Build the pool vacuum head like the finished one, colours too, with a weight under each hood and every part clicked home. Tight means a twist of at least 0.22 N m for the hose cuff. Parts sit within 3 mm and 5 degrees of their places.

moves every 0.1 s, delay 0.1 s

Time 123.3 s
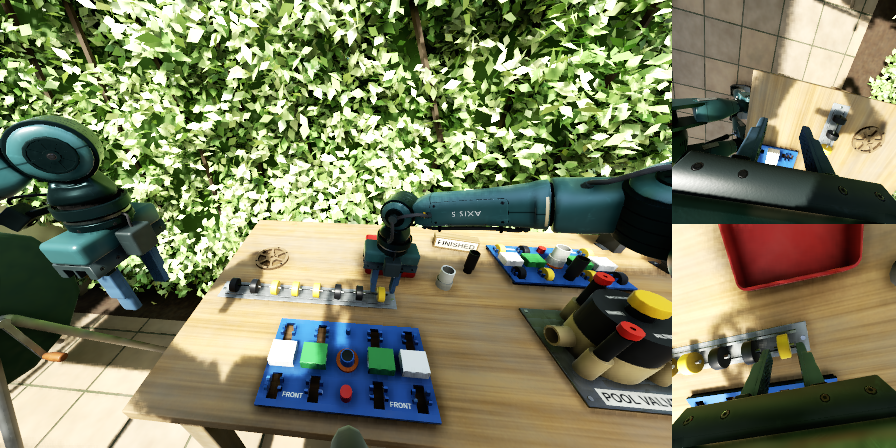C533 R528610346495600501600505493034e589531303 L428573313500600500507500600045e373534265

R500502500
hold
R500500500500500500466
hold
hold
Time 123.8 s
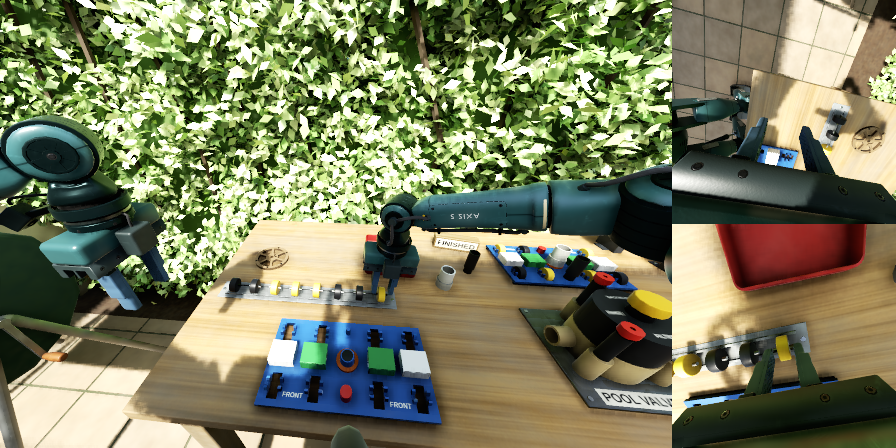C533 R528611346495600501600505493023e589531304 L428573313500600500507500600045e373534265

hold
hold
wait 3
R500495500
R500488500
R500479499
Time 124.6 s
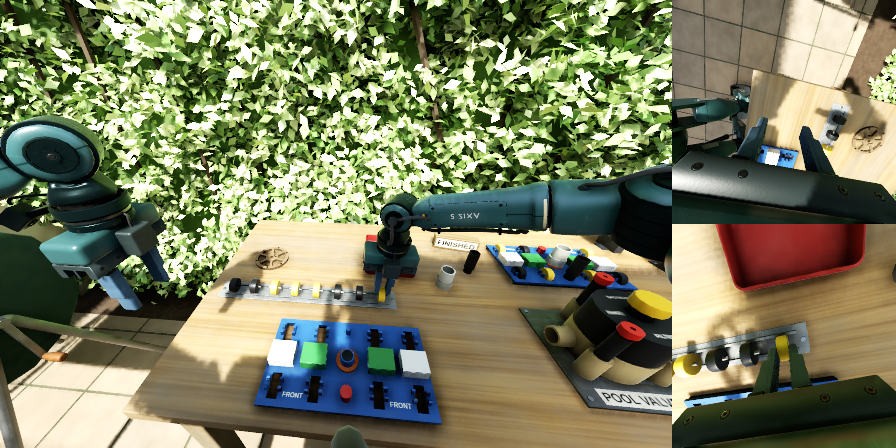C533 R528610346495600501600505493015e589531303 L428573313500600500507500600045e373534265

R499473496
R497473488499500499500
R494479478
R491488468499500498500
R488495460500500498500
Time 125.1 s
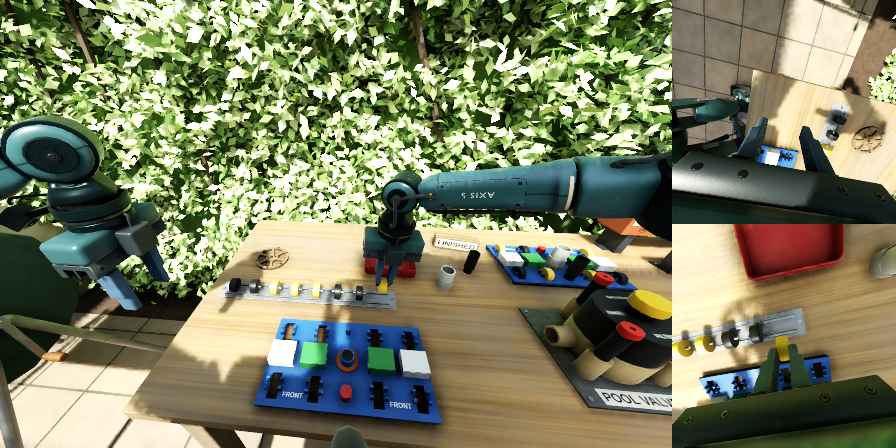C533 R527598341496600501600504493015e591524301 L428573313500600500507500600045e373534265

R488501459500500498500
R490506463499500498500e497491498
R493509473
R495510483
R498508492
